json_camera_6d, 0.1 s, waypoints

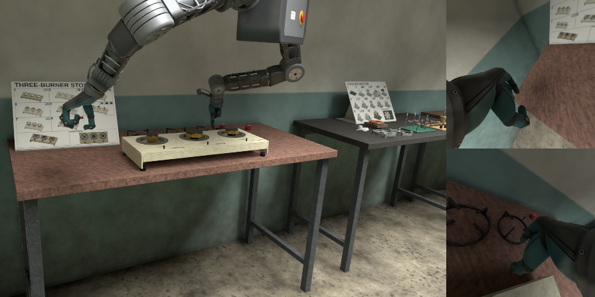R -51 -128 1883, -5 96 27, 2 -27 96, 37, tips 15 11 125, 15 82 126, 6 43 74, -10 40 66. L -471 -59 1250, -6 96 28, 100 7 -2, 18, tips 17 -24 106, 17 -71 107, 6 -43 74, -10 -40 66. Base. Camera 490, 6 -96 -27
{"right": {"position": [-0.051, -0.128, 1.883], "rotation": [-0.998, -0.059, 0.007, 0.023, -0.269, 0.963], "gripper": 0.037, "thumb": [0.015, 0.011, 0.125], "index": [0.015, 0.082, 0.126], "middle": [0.006, 0.043, 0.074], "ring": [-0.010, 0.040, 0.066]}, "left": {"position": [-0.471, -0.059, 1.250], "rotation": [0.041, -0.280, 0.959, 0.997, 0.071, -0.022], "gripper": 0.018, "thumb": [0.017, -0.024, 0.106], "index": [0.017, -0.071, 0.107], "middle": [0.006, -0.043, 0.074], "ring": [-0.010, -0.040, 0.066]}, "base": [0.000, 0.000, 0.000]}

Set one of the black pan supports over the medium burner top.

{"right": {"position": [-0.067, -0.139, 1.940], "rotation": [-0.983, -0.107, 0.146, 0.169, -0.258, 0.951], "gripper": 0.037, "thumb": [0.015, 0.010, 0.124], "index": [0.015, 0.082, 0.126], "middle": [0.006, 0.043, 0.074], "ring": [-0.010, 0.040, 0.066]}, "left": {"position": [-0.471, -0.059, 1.250], "rotation": [0.041, -0.280, 0.959, 0.997, 0.071, -0.022], "gripper": 0.019, "thumb": [0.017, -0.023, 0.106], "index": [0.017, -0.071, 0.107], "middle": [0.006, -0.043, 0.074], "ring": [-0.010, -0.040, 0.066]}, "base": [0.000, 0.000, 0.000]}
